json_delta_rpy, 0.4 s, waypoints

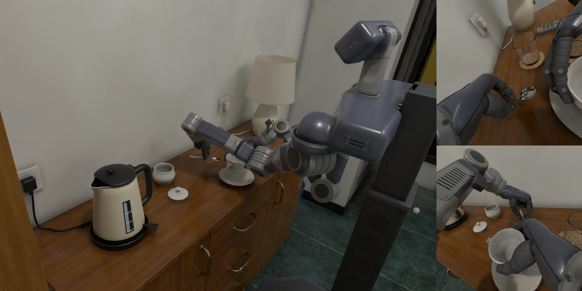R 435 -2 890, -9 76 -65, 99 11 -1, 77, tips 15 1 125, 20 93 125, 4 92 126, -12 90 122, -28 91 109. L 591 6 854, -8 -7 -99, -46 89 -3, 2, tips 15 -37 124, 23 -54 125, 6 -54 125, -10 -41 57, -22 -42 51. Camera -128 932 1529, 51 -72 -47, -79 -61 8

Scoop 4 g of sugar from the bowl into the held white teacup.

{"right": {"position": {"x": -0.1, "y": -0.1, "z": 0.4}, "rotation": {"roll": -0.1, "pitch": 0.0, "yaw": 0.0}, "grip": 0.64, "thumb": {"thumb_x": 1.7, "thumb_y": 12.2, "thumb_z": 0.9}, "index": {"index_x": -0.1, "index_y": -10.9, "index_z": 1.0}, "middle": {"middle_x": 0.1, "middle_y": -0.1, "middle_z": 0.0}, "ring": {"ring_x": 0.0, "ring_y": -0.4, "ring_z": 0.0}, "little": {"little_x": -0.4, "little_y": 1.4, "little_z": -0.6}}, "left": {"position": {"x": 14.2, "y": 68.0, "z": 34.8}, "rotation": {"roll": 14.7, "pitch": -10.6, "yaw": 14.1}, "grip": 0.00, "thumb": {"thumb_x": 1.2, "thumb_y": -7.8, "thumb_z": -2.3}, "index": {"index_x": -0.8, "index_y": 3.8, "index_z": -1.3}, "middle": {"middle_x": -0.3, "middle_y": 2.7, "middle_z": -1.3}, "ring": {"ring_x": -0.2, "ring_y": -0.2, "ring_z": -0.1}, "little": {"little_x": 0.6, "little_y": 0.8, "little_z": 0.4}}}
